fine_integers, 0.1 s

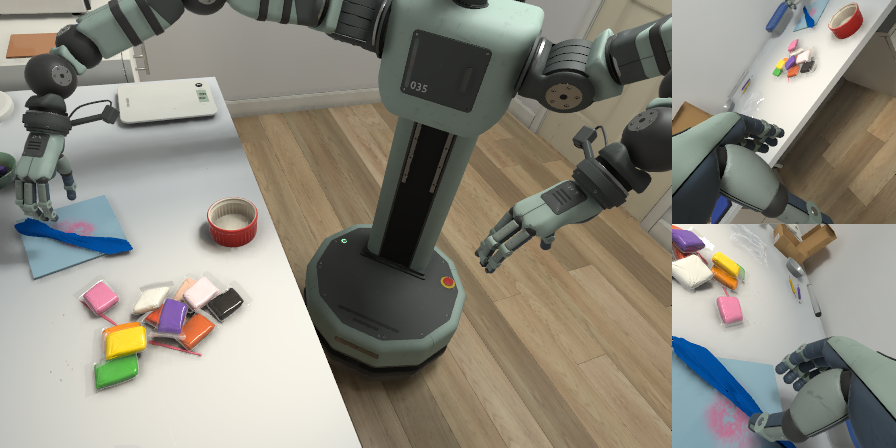R 611 -485 78, 7 10 -99, 95 29 10, 45, tips 13 10 105, 18 68 105, 3 68 105, -10 68 103. L 467 198 206, -1 0 -100, -64 77 1, 81, tips 13 10 103, 18 -89 104, 3 -90 105, -11 -91 103. Camera 950 95 623, -68 -21 -70, -40 91 11
61119,-48509,7786,-18649,-25171,-1987,4499,1260,1031,10471,1785,6784,10524,313,6796,10547,-1039,6829,10254,46669,19840,20589,10612,-29502,-74,8060,1271,1044,10325,1761,-8920,10419,303,-8963,10531,-1072,-9057,10257

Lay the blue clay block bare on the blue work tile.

61064,-48518,9962,-18641,-25157,-1970,4517,1254,1002,10450,1785,6761,10567,308,6802,10543,-1017,6806,10232,46650,19865,20591,10612,-29501,-55,8060,1279,997,10324,1753,-8834,10435,309,-8911,10525,-1066,-9054,10260
